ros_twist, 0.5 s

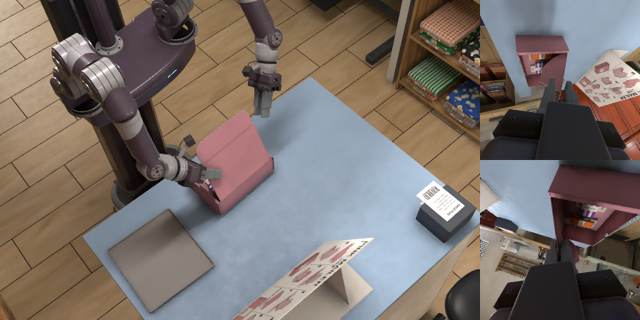R 479 -77 155, 31 68 -66, -90 0 -43, 9. L 459 151 206, 33 -54 -78, 92 0 38, 20. Base. Camera 1225 -617 1584, -42 36 -83, 73 68 -7

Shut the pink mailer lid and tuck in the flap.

right_twist: {linear: {x: 0.000, y: 0.000, z: 0.000}, angular: {x: 0.00, y: 0.00, z: 0.00}}
right_gripper: {position: 0.005}
left_twist: {linear: {x: 0.029, y: -0.069, z: 0.116}, angular: {x: 0.13, y: 0.10, z: 0.05}}
left_gripper: {position: 0.000}
cmd_vel: {linear: {x: 0.000, y: 0.000}, angular: {z: 0.000}}
